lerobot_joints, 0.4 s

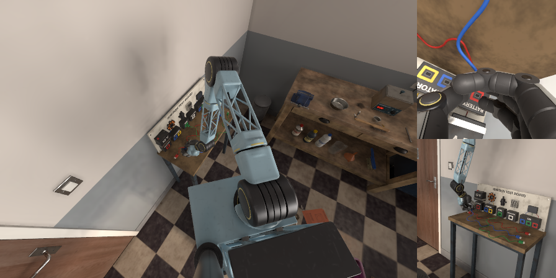R joints 0 74 11 120 -29 -43 -139, 584 235 75, 37 51 -78, -92 30 -25, 11, tips 0 -30 180, 30 -25 126, 0 4 171, -30 -2 169. Torso joints 853. Base. Head -13 58. Camera 7 187 1140, 51 -11 -85, -22 -98 0
{"j1.pos": -0.4, "j2.pos": 74.0, "j3.pos": 11.4, "j4.pos": 119.8, "j5.pos": -29.0, "j6.pos": -42.6, "j7.pos": -139.2, "grip.pos": 7, "thumb_x.pos": 0.0, "thumb_y.pos": -30.4, "thumb_z.pos": 180.0, "index_x.pos": 30.3, "index_y.pos": -25.0, "index_z.pos": 126.0, "middle_x.pos": 0.0, "middle_y.pos": 4.0, "middle_z.pos": 170.8, "ring_x.pos": -30.3, "ring_y.pos": -2.2, "ring_z.pos": 168.5, "t1.pos": 853.4, "forward.pos": 0.0, "left.pos": 0.0, "turn_left.pos": 0.0, "pan.pos": -12.7, "tilt.pos": 58.5}

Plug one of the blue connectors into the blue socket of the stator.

{"j1.pos": -5.8, "j2.pos": 72.9, "j3.pos": 13.4, "j4.pos": 118.3, "j5.pos": -2.8, "j6.pos": -46.0, "j7.pos": -133.7, "grip.pos": 0, "thumb_x.pos": 0.0, "thumb_y.pos": -14.1, "thumb_z.pos": 175.1, "index_x.pos": 30.3, "index_y.pos": -25.0, "index_z.pos": 126.1, "middle_x.pos": 0.0, "middle_y.pos": -12.8, "middle_z.pos": 161.2, "ring_x.pos": -30.3, "ring_y.pos": -1.9, "ring_z.pos": 168.7, "t1.pos": 852.5, "forward.pos": 0.3, "left.pos": 0.0, "turn_left.pos": 0.0, "pan.pos": -12.7, "tilt.pos": 58.5}
